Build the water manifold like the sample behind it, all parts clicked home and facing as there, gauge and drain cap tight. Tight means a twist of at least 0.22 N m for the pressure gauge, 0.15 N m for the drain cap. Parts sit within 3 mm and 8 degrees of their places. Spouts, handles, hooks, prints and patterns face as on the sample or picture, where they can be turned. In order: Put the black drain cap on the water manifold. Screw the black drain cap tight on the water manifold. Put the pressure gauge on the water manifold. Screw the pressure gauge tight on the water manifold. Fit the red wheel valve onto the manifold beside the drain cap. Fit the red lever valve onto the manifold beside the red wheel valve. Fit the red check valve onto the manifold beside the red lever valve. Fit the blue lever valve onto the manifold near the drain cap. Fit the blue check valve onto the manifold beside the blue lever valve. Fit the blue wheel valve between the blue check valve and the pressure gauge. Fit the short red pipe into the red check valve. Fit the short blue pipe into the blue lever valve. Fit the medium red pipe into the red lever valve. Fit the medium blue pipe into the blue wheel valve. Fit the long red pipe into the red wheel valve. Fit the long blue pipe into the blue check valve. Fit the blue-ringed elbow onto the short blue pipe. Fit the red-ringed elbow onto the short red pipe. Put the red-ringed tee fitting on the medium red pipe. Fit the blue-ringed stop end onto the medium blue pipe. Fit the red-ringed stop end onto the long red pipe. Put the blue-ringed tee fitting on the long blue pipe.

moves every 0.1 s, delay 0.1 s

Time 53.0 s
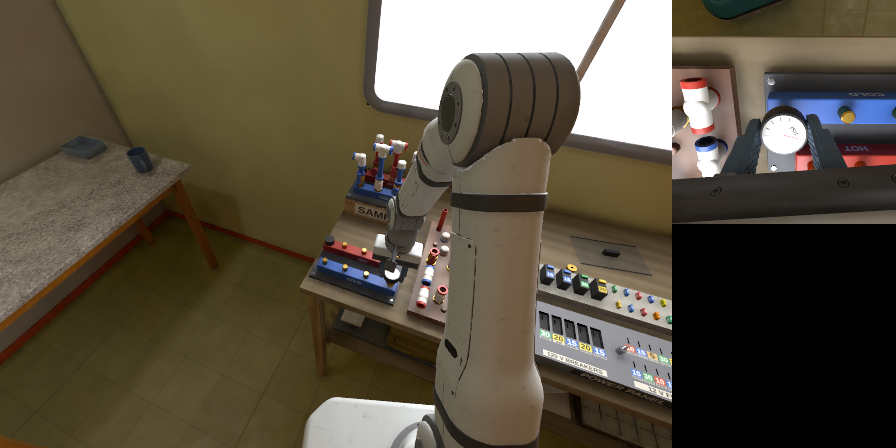C546 R533671364500600500404500530041e534533316

R501502500
R500504500
R500504500
R500505500
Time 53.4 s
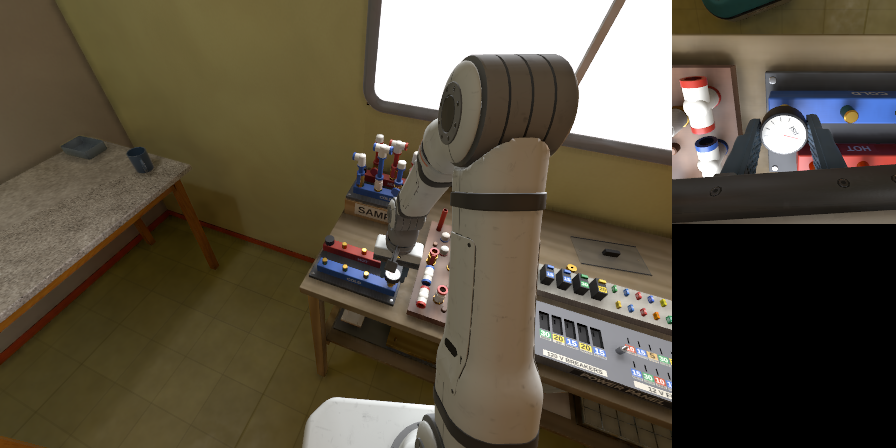C546 R533672365500600500405500530041e535534317

R500504500
R500504500
R500504500
R500503500
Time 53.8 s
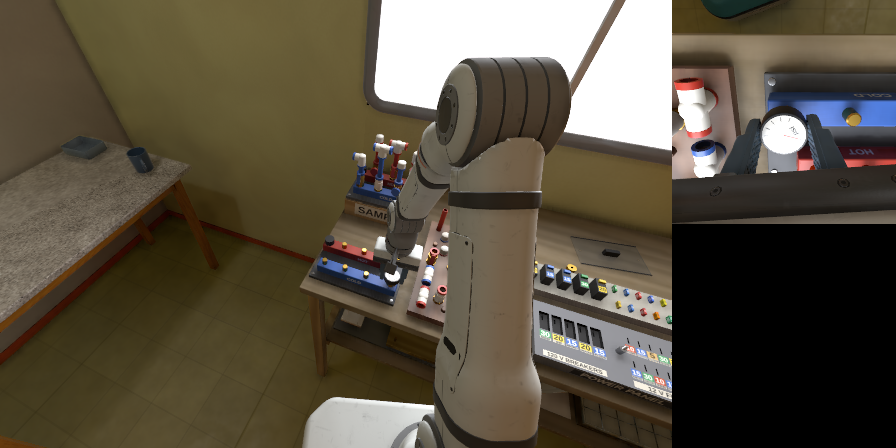C546 R533674365500600500405500530041e535535318

hold
hold
R500502500500523500500
R500502500500546499500
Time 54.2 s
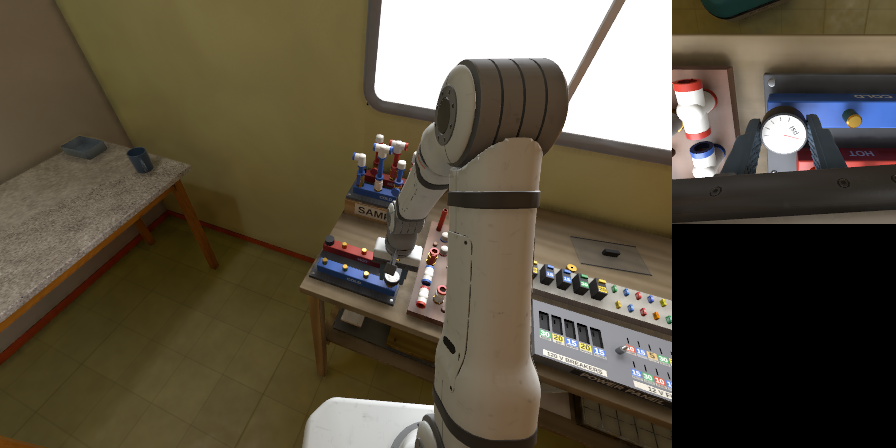C546 R533674365500600500405500531041e535535318

R501502500500559499500
R501502500500560499500
R501502500500560499500
R501502500500560499500
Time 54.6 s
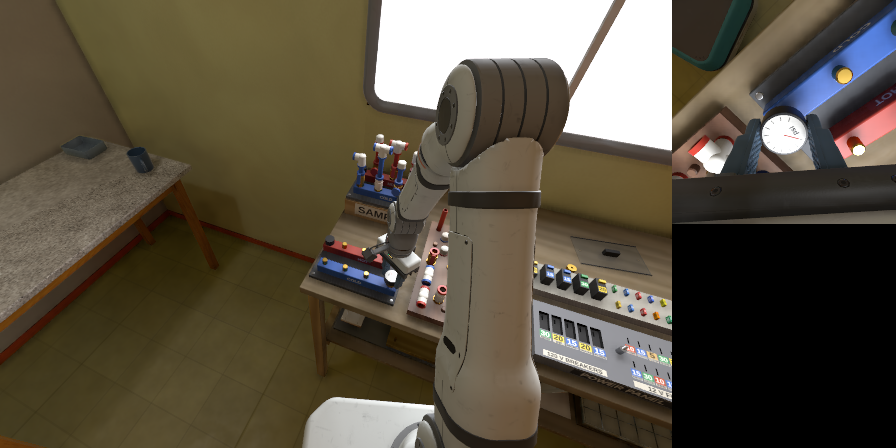C546 R533674365499600500455500589041e535535318

R501502500499560499500
R501501500499560499500
R501501499499561498500
R501501499499561499500
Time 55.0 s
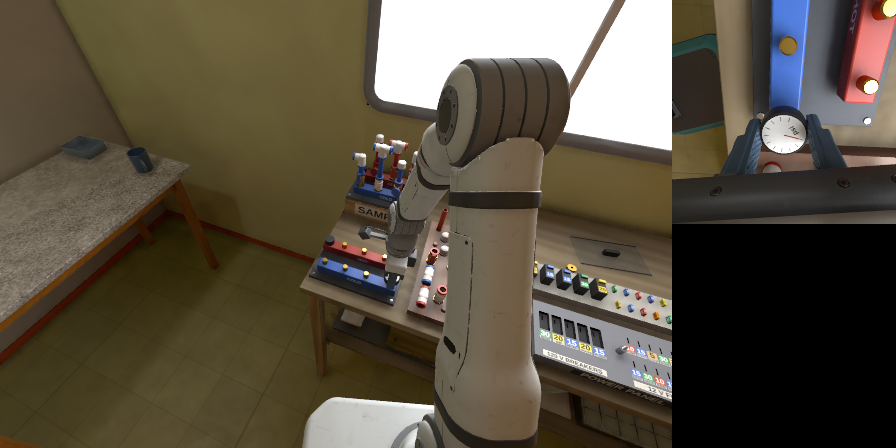C546 R533674365499600501535500594041e535535318

R501501499499560499500
R501501499499560499500
R500501499499560499500
R500501499499560500500
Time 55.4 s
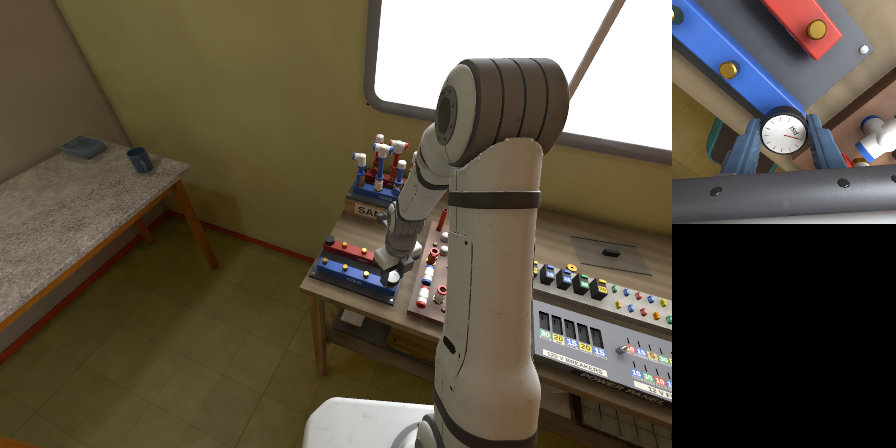C546 R533674365500600501593500537041e535535318

R500501499499560500500
R500501499499560500500
R500501499499559500500
R500501499499559500500
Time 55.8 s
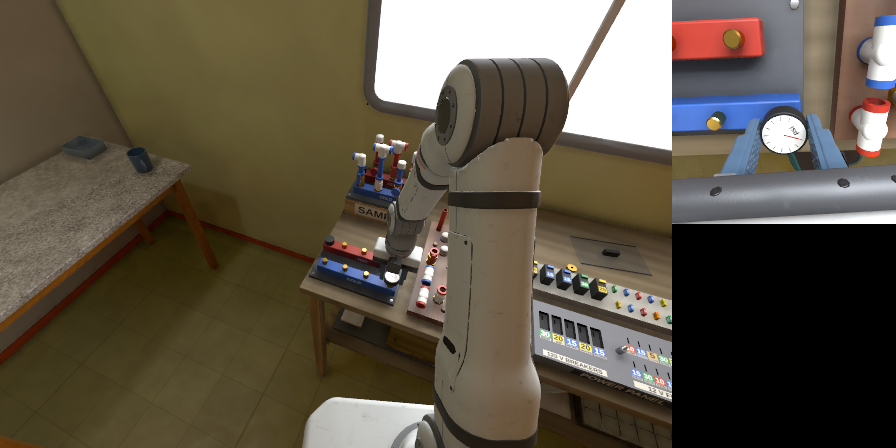C546 R533674365500600501590500457041e535535318

R500501499499560500500
R500501499499560500500
R499501499499560500500
R499501499499560500500
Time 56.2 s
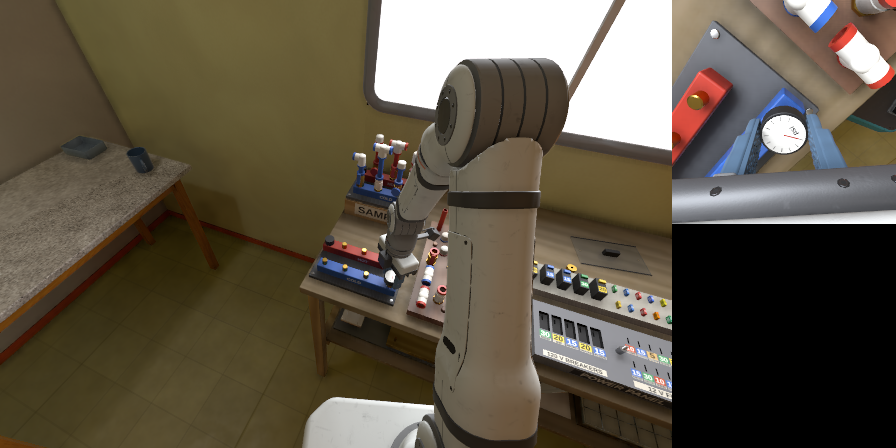C546 R533674365500600501530501405041e535535318

R499501500499560500500
R499501500499560500500
R499501500499560500500
R500501500499559500500
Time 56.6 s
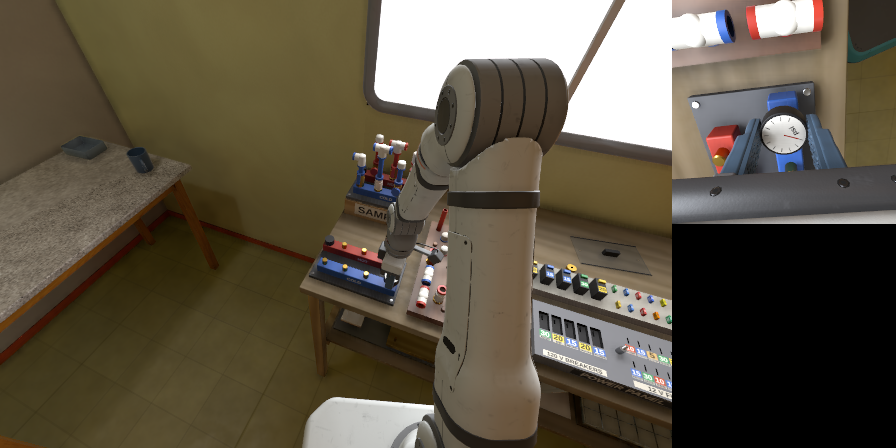C546 R533675365500600501449501414041e534535319

R500501500499559500500
R500501500499556500500
R500501500499537500500
R500501500500516500500
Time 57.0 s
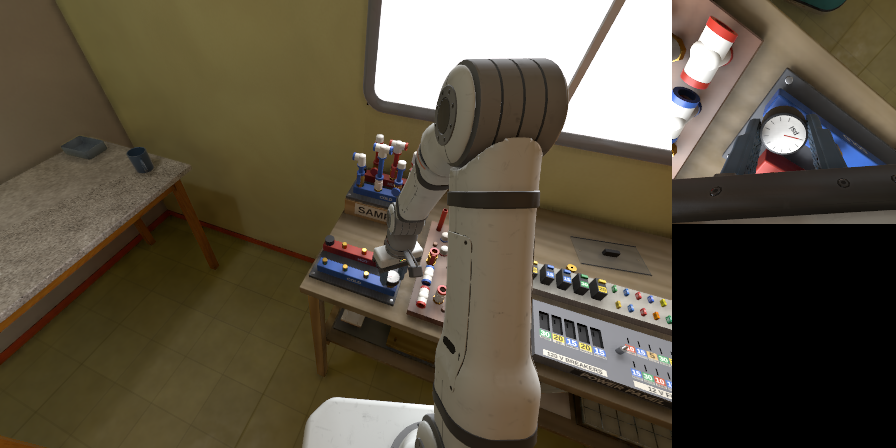C546 R533675365500600501403500474041e535535318

hold
hold
R500501500500499500510
R500501500499499500508
hold
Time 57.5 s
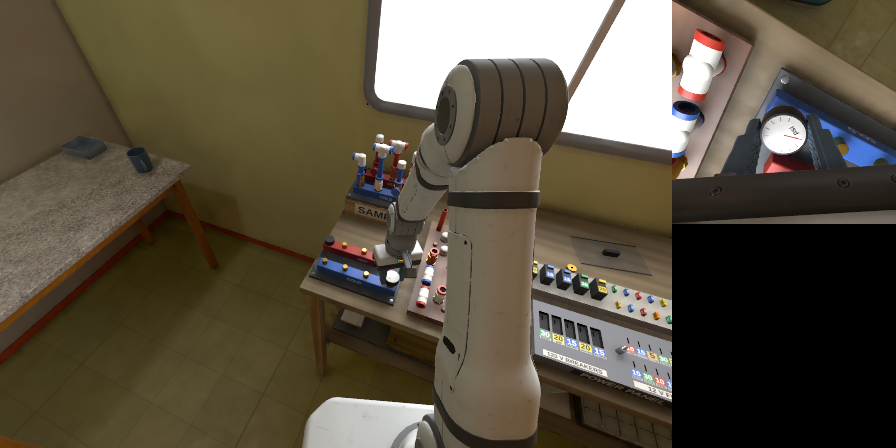C546 R533675365500600501402500480041e535535318

R500501500500500500500
R500500500500496500500
R500499500500478500500
R500499500500457501500
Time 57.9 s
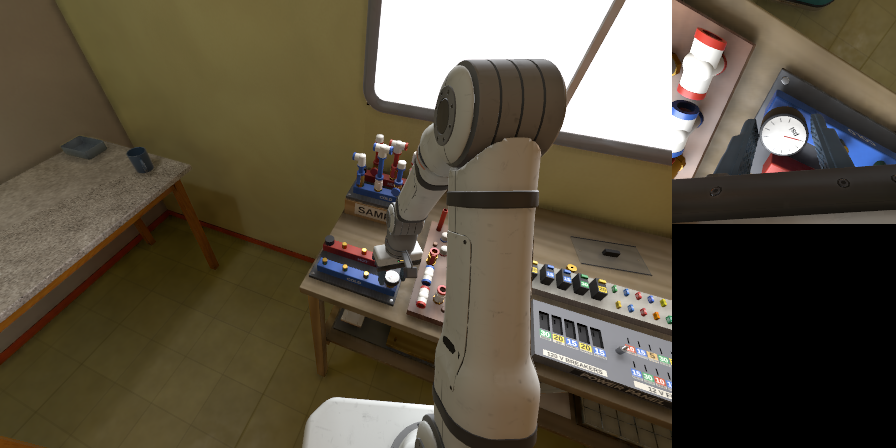C546 R533675365500600500403500476049e534535319

R500499500500446501500
R500500500500443501500
R500500500500443500500
R500500500500443500500
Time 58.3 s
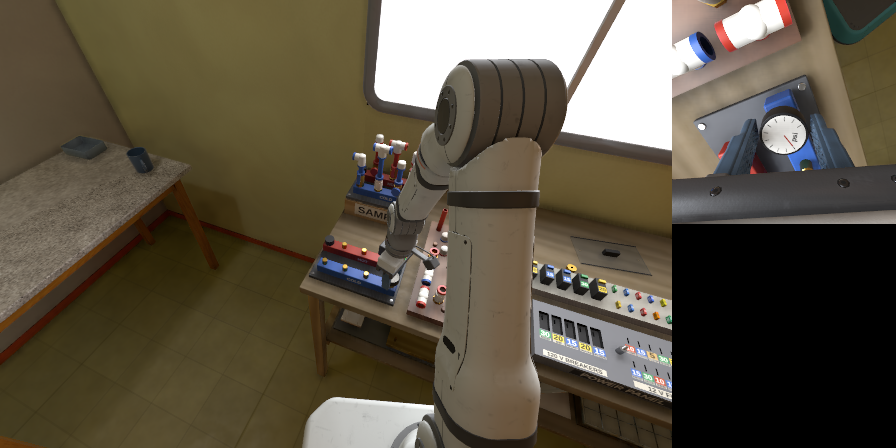C546 R533675365500600500444500417049e535535319

R500499500500443501500
R500500500500442501500
R500500500500442501500
R500500500500443500500
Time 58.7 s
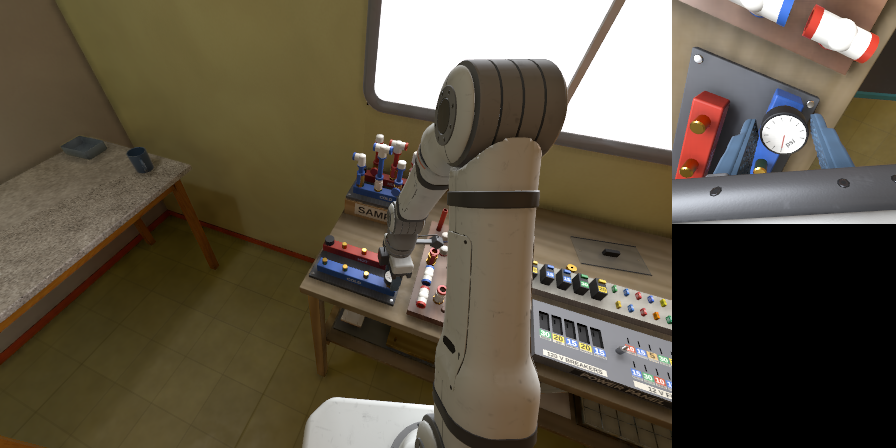C546 R533675365500600500520500402049e535535319

R500499500500443500500
R500500500500443501500
R500500500500443501500
R500500500500443500500
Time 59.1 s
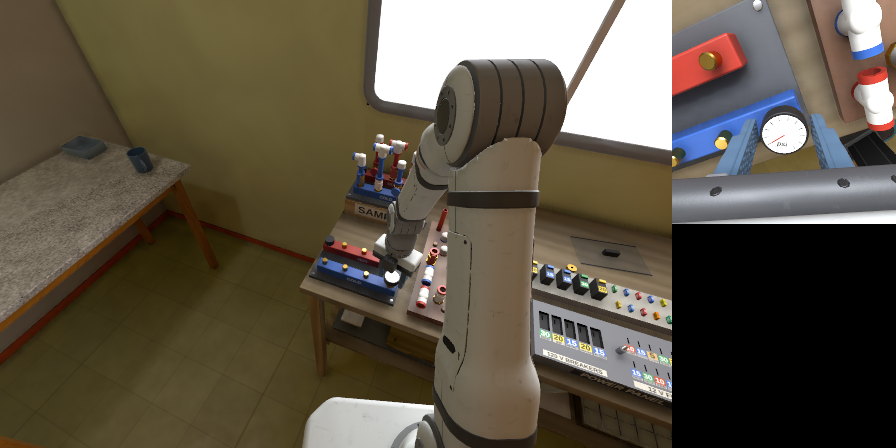C546 R533675365500600500584500445049e535535319

R500499499500442500500
R500500499500443500500
R501500500500443501500
R500500500500443501500
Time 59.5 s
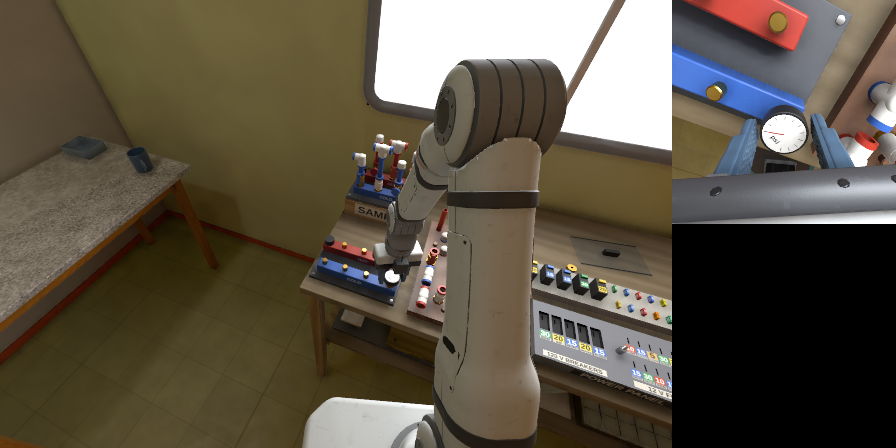C546 R533675365500600500598500521049e534535319

R500499500500443500500
R500500500500443500500
R500500500500442500500
R500500500500442501500
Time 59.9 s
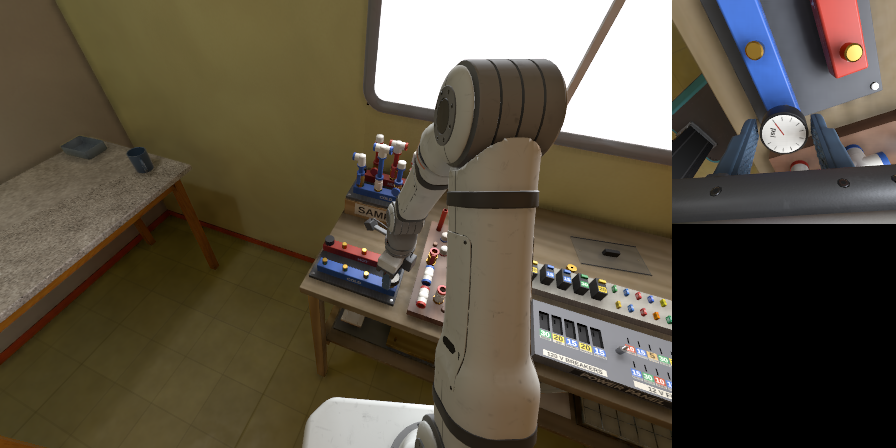C546 R533675365500600500554500584049e535535319

R500499500500443501500
R500499500500443500500
R500500500500443500500
R500500500500443500500
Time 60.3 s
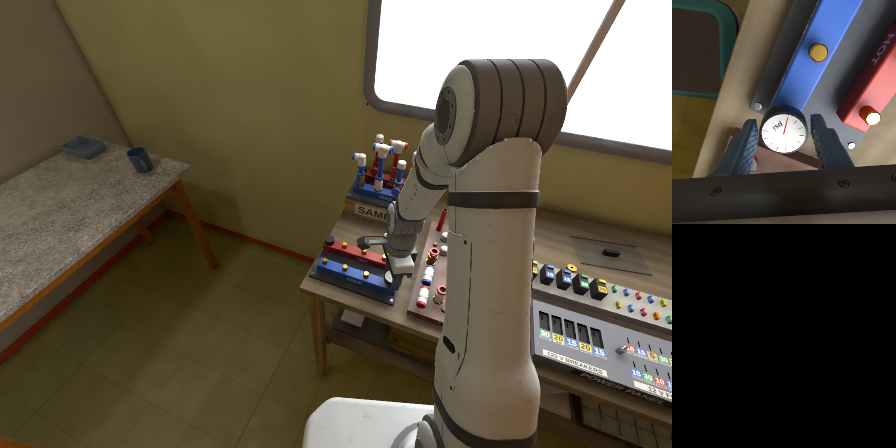C546 R533675365500600500477500597049e534535319

R500500499500443501500
R500500500500443501500
R500500500500443501500
R500500500500446500500
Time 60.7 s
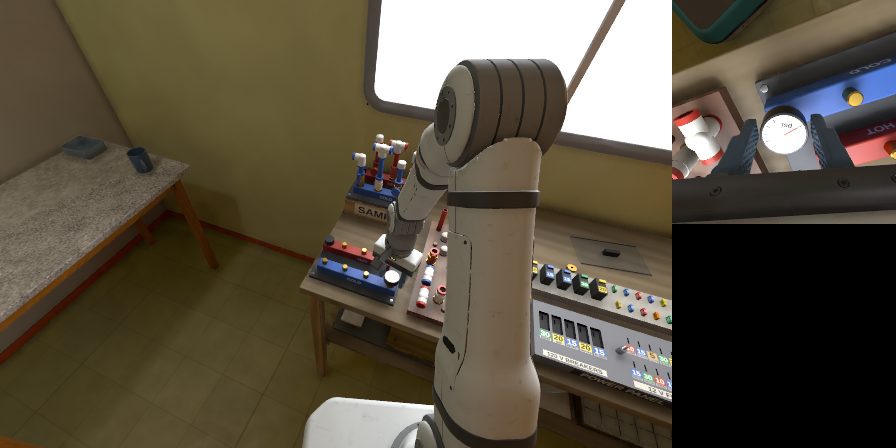C546 R533675365500600500415500552049e535535319

R500500500500465500500
R500499500500485500500
hold
R500500500500500500460
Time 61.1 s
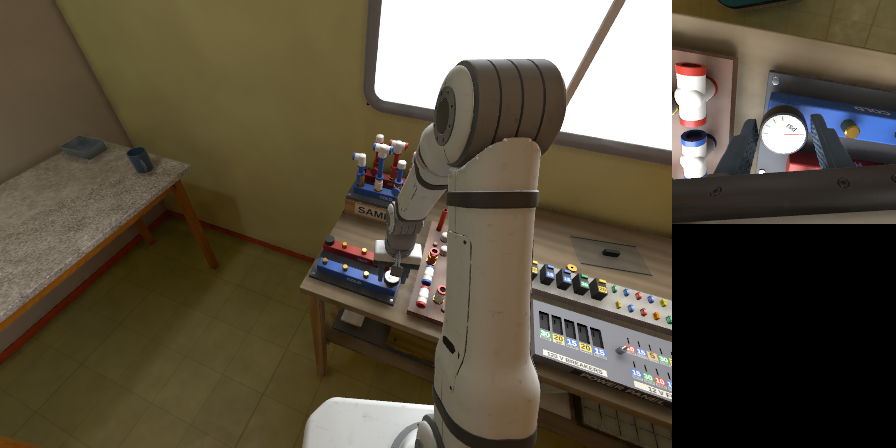C546 R533675365500600500401500513049e534535319

R500500499500500500460
R500500500500500500460
hold
R500500500500501500490
R500500500500500500490
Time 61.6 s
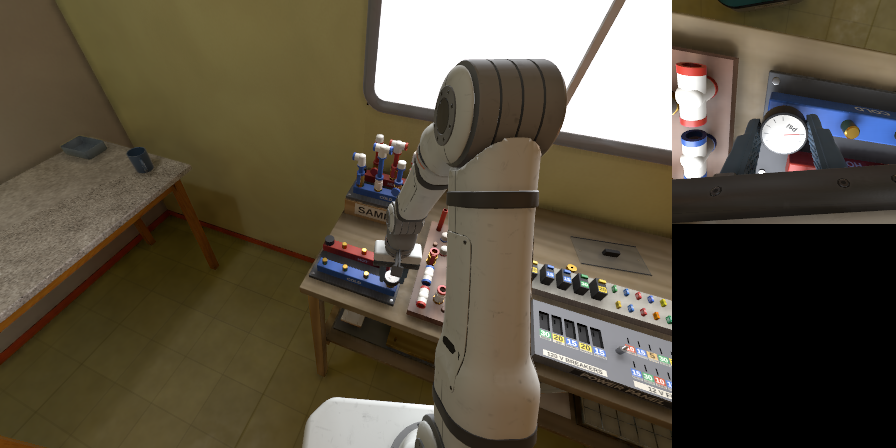C546 R533675365500600500401500513041e534535319

R500500500500500500490
hold
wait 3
R500500500501522500500
R500500500501544500500
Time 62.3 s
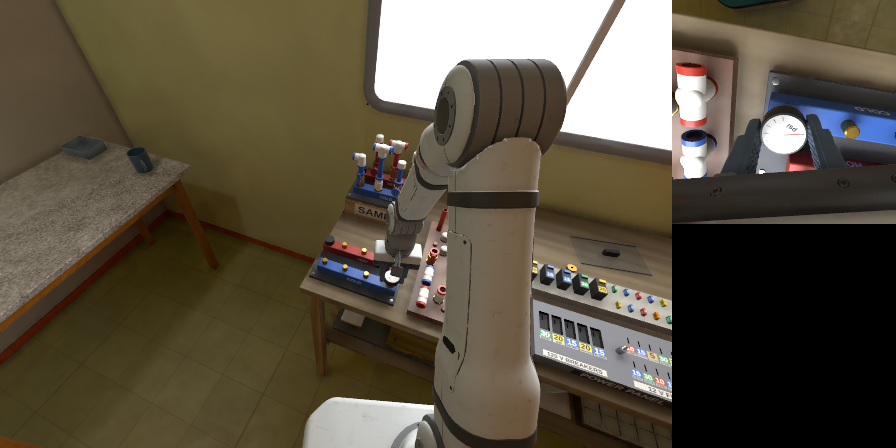C546 R533675365500600500401500515041e534535319

R500500500500556500500
R500500500500557500500
R500500500500557499500
R500500500500557499500
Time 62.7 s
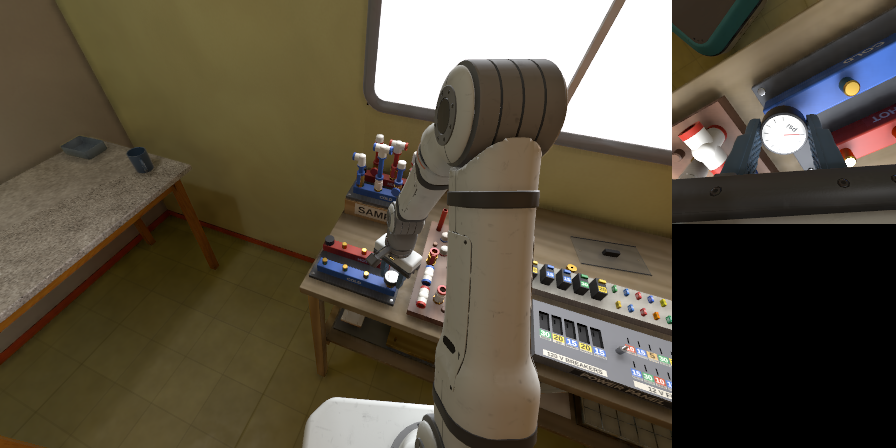C546 R533675365500600500439500579041e535535319

R500500500500557499500
R500500500500557499500
R500500500500557499500
R500500500499557499500
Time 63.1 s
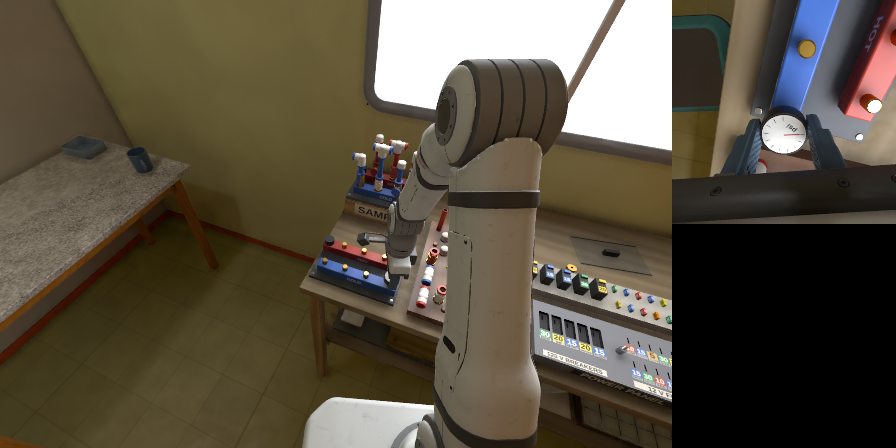C546 R533675365499600500513500599041e535535319

R500500500499558499500
R500500499499558499500
R500500499499557499500
R500500499499557499500
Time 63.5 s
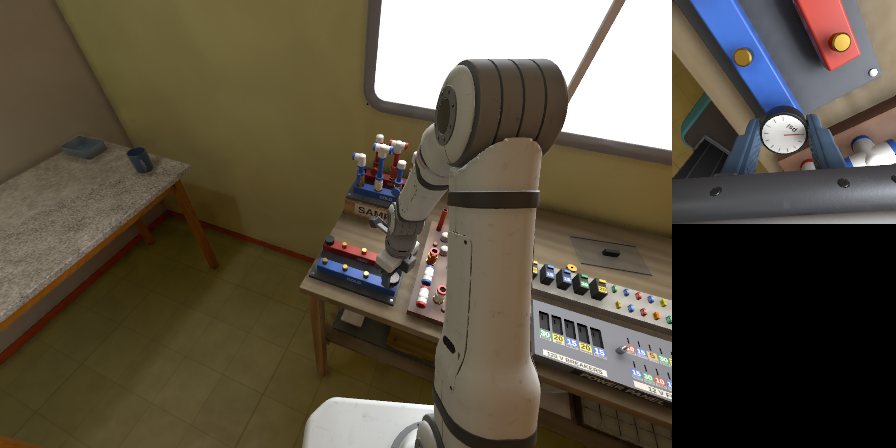C546 R533675365500600501580500560041e535535318

R500500499499557499500
R500500499499557499500
R500500499499557499500
R500500499499557499500
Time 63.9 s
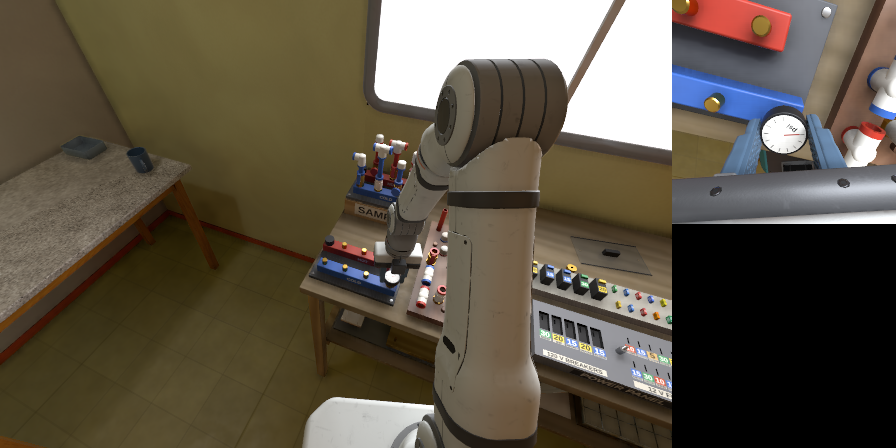C546 R533675365500600501599500486041e535535319

R500500499499557500500
R500500499499558500500
R500500499499558500500
R500500499499557500500
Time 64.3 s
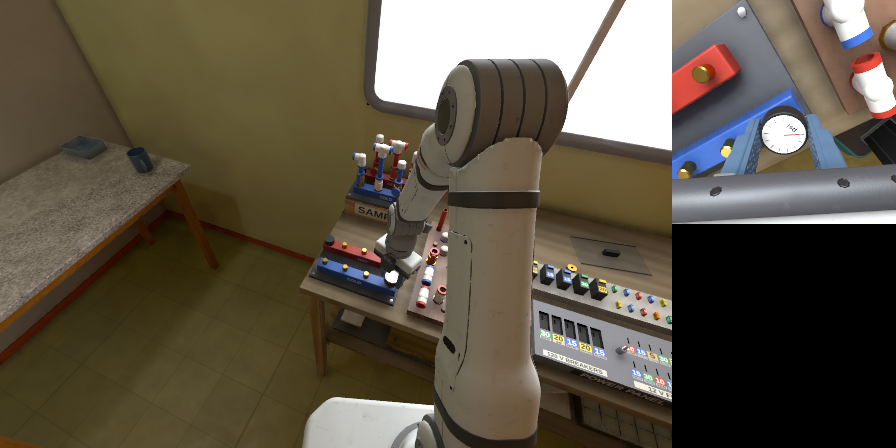C546 R533675365500600501559501419041e535535318

R500500499499557500500
R500500500499557500500
R500500500499557500500
R500500500499557500500
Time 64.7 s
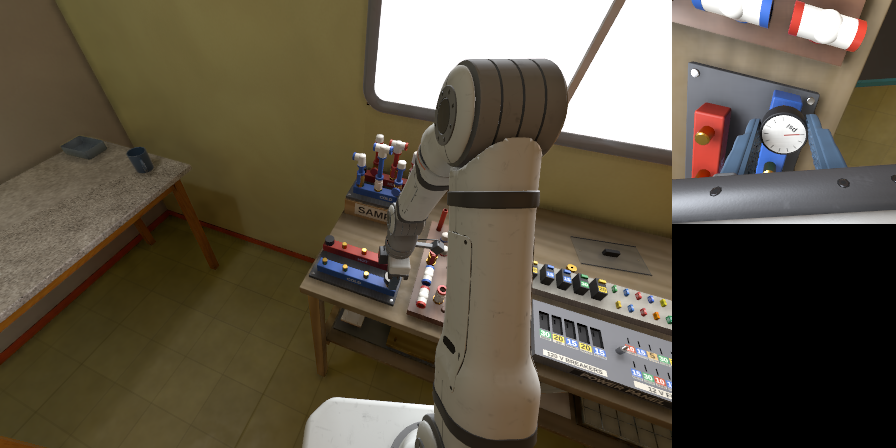C546 R533675365500600501485501401041e535535319

R500500500499558500500
R500500500499558500500
R500500500499557500500
R500500500499553500500
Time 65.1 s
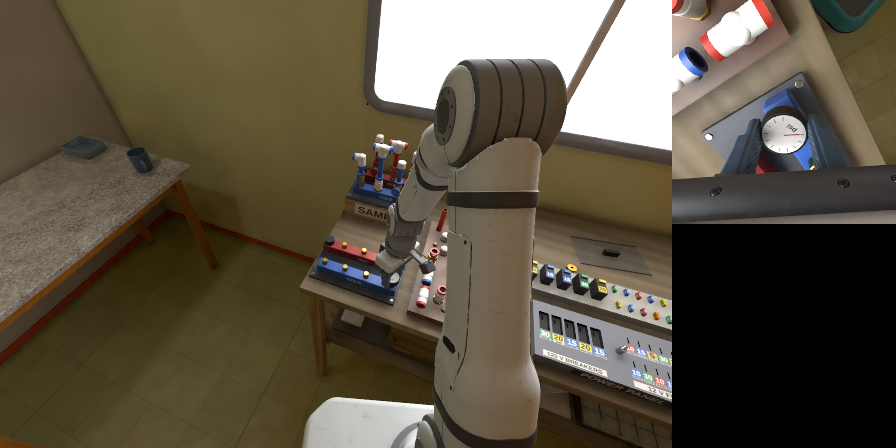C546 R533675365500600501419501442041e535535319

R500500500499535500500
R500500500499515500500
hold
hold
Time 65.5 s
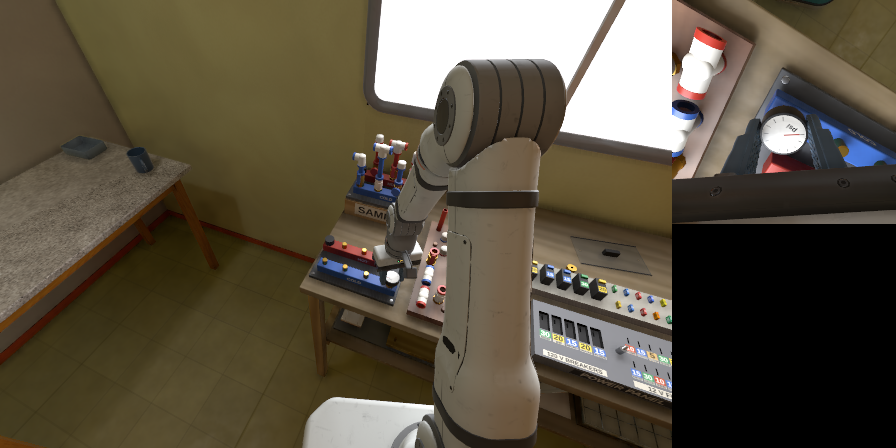C546 R533675365500600501402500479041e534535319

R500500500499500501510
R500500500499500501508
hold
hold
R500500500500496500500
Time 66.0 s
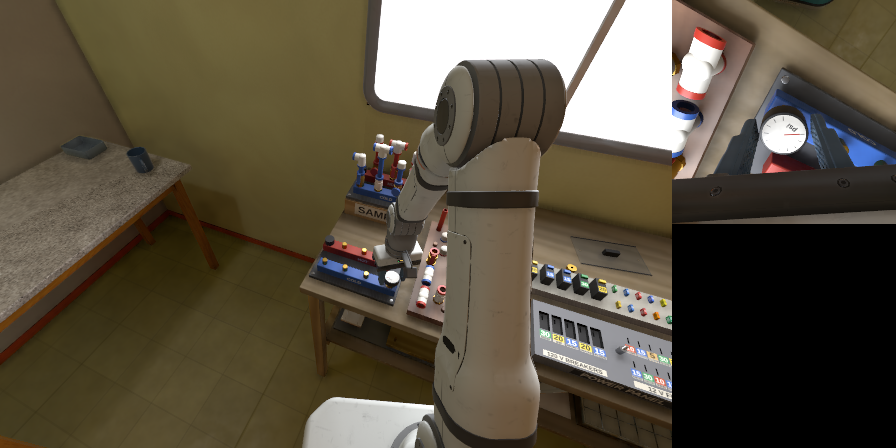C546 R533675365500600500402500479049e535535319

R500500500500478500500
R500500500500458500500
R500500500500446501500
R500500499500443501500
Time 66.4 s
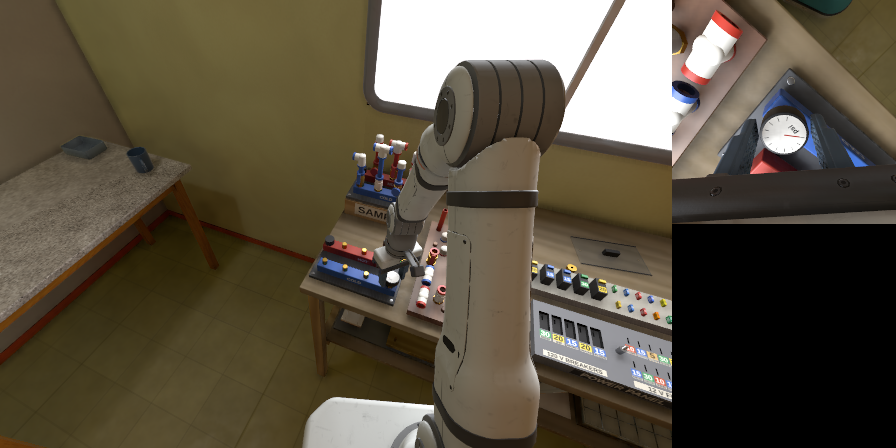C546 R533675365500600500412500453049e535535319

R500500499500443501500
R500500500500443500500
R500499500500443500500
R500499500500442501500
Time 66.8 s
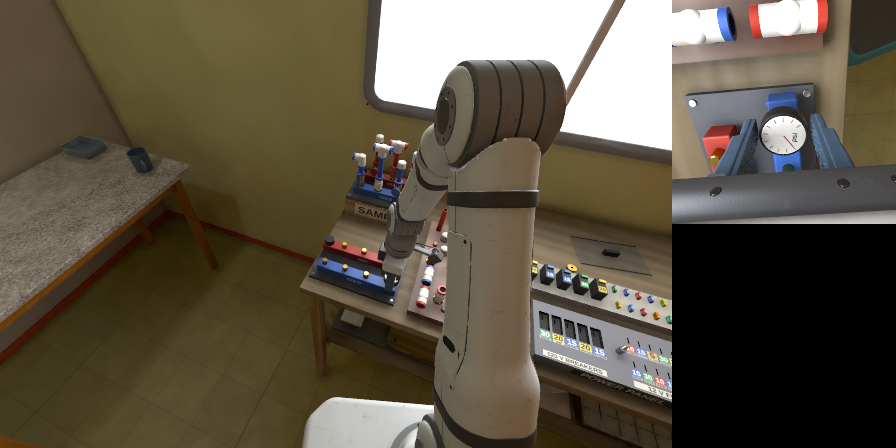C546 R533675365500600500471500404049e535535319

R500500500500443501500
R500500500500443501500
R500500500500443500500
R500499500500443500500
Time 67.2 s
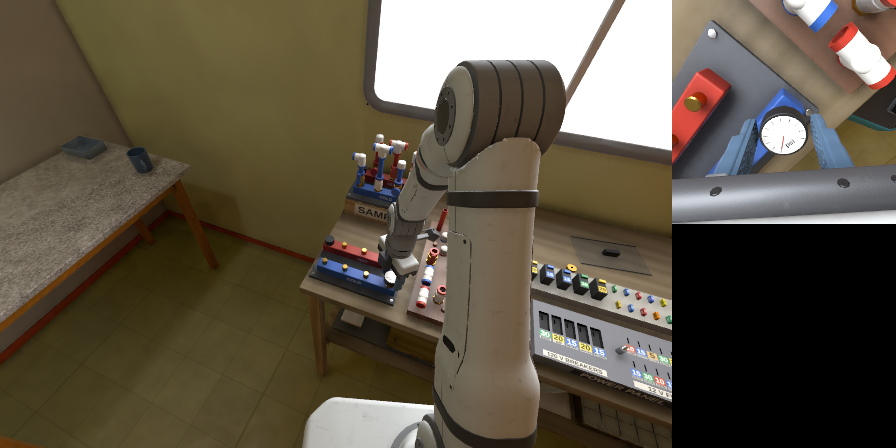C546 R533675365500600500548500412049e535535319

R500500500500443500500
R500500500500443501500
R500500500500443501500
R500500500500443501500
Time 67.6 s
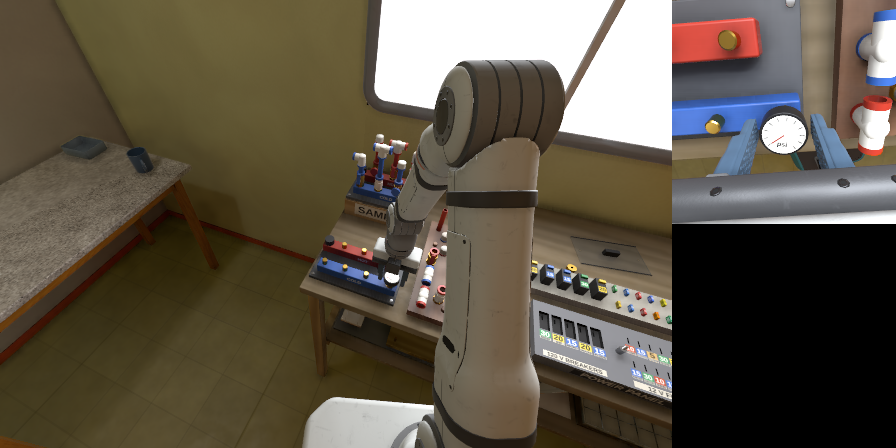C546 R533675365500600500596500473049e535535319

R500500499500442500500
R500500500500442500500
R500499500500443500500
R500499500500443501500
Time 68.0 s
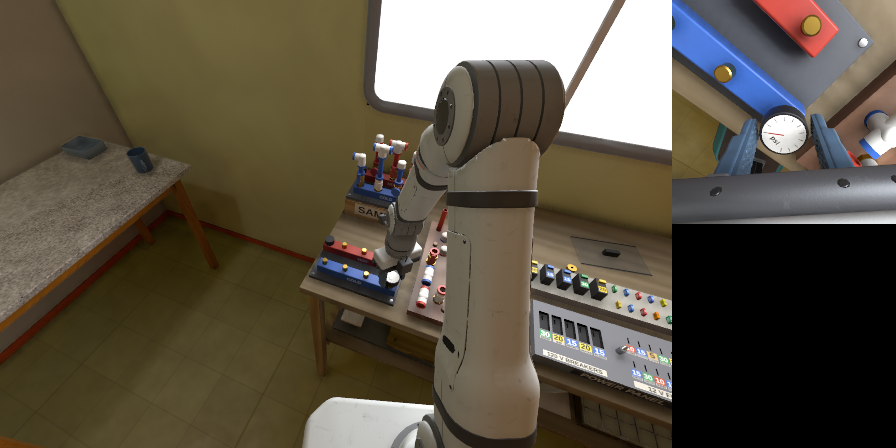C546 R533675365500600500587500550049e535535319

R500500500500443501500
R500500500500443500500
R500500500500443500500
R500500500500443500500
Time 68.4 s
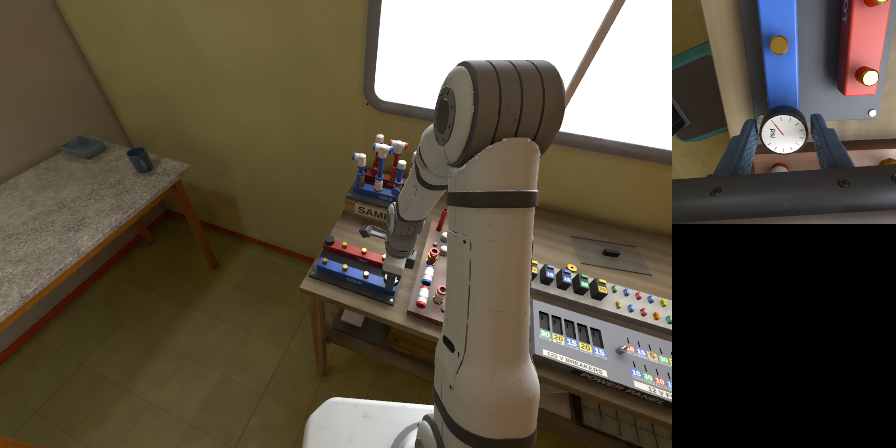C546 R533675365500600500526500597049e534536319

R500500500500443501500
R500500500500443501500
R500499500500443501500
R500499499500443500500
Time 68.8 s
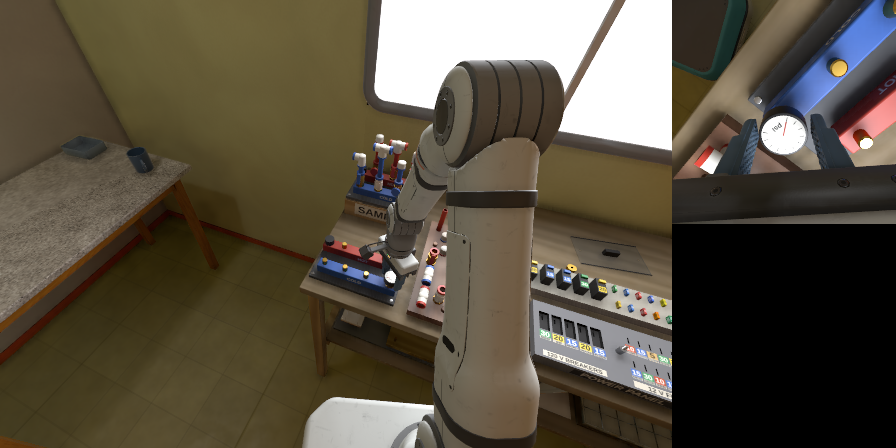C546 R533675365500600500450500586049e534536319

R500500500501443500500
R500500500500446501500
R500500500500464501500
hold
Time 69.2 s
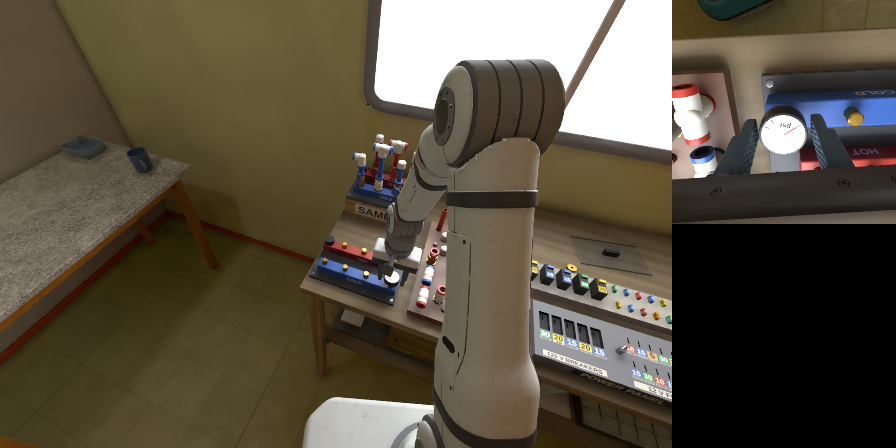C546 R533675365500600500403500526049e535535319

hold
R500500500500500500460
R500500500500500500460
R500500500500500500460
